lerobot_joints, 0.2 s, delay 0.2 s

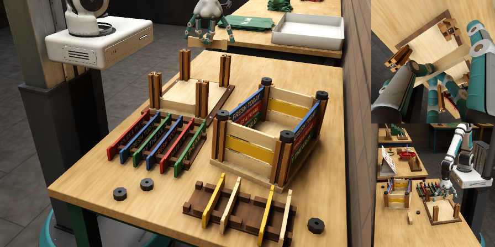R joints -47 11 126 -1 43 132, 343 301 207, 1 -1 -100, 9 -100 1, 4, tips 0 -10 145, 89 -29 145, 6 8 146, -6 8 146, -89 -29 145. Torso joints 723. Base. Camera 722 -842 558, -32 80 -51, 93 38 0
{"j1.pos": -46.9, "j2.pos": 11.2, "j3.pos": 125.8, "j4.pos": -0.6, "j5.pos": 42.9, "j6.pos": 132.4, "grip.pos": 3, "thumb_x.pos": 0.0, "thumb_y.pos": -9.8, "thumb_z.pos": 145.3, "index_x.pos": 88.7, "index_y.pos": -29.1, "index_z.pos": 145.4, "middle_x.pos": 5.7, "middle_y.pos": 8.2, "middle_z.pos": 146.1, "ring_x.pos": -6.1, "ring_y.pos": 8.1, "ring_z.pos": 146.0, "little_x.pos": -89.3, "little_y.pos": -28.9, "little_z.pos": 144.9, "t1.pos": 723.0, "forward.pos": 0.0, "left.pos": 0.0, "turn_left.pos": 0.0}

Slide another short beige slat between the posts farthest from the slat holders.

{"j1.pos": -51.9, "j2.pos": 14.2, "j3.pos": 123.4, "j4.pos": 0.0, "j5.pos": 42.1, "j6.pos": 141.8, "grip.pos": 2, "thumb_x.pos": 0.0, "thumb_y.pos": 10.8, "thumb_z.pos": 130.9, "index_x.pos": 89.4, "index_y.pos": -29.2, "index_z.pos": 145.4, "middle_x.pos": -6.3, "middle_y.pos": -8.2, "middle_z.pos": 132.4, "ring_x.pos": 5.0, "ring_y.pos": -7.8, "ring_z.pos": 133.0, "little_x.pos": -89.7, "little_y.pos": -28.9, "little_z.pos": 144.7, "t1.pos": 723.1, "forward.pos": 0.0, "left.pos": 0.0, "turn_left.pos": 0.0}
